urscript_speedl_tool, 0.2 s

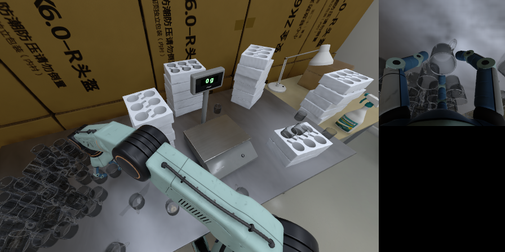R -394 665 328, 1 100 0, 49 -1 -87, 62, tips 0 -39 146, 34 19 146, -34 20 146. Base. Head -22 47. Camera 1505, 0 73 68, 100 0 0

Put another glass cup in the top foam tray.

speedl(in_tool([0.000, 0.000, 0.000, 0.00, 0.00, 0.00]), a=5)
rq_move(152)
set_thumb([0.000, 0.021, 0.000])
set_index([-0.021, -0.010, 0.000])
set_middle([0.021, -0.011, 0.000])
set_base([0.000, 0.000, 0.00])
set_head([0.00, 0.00])
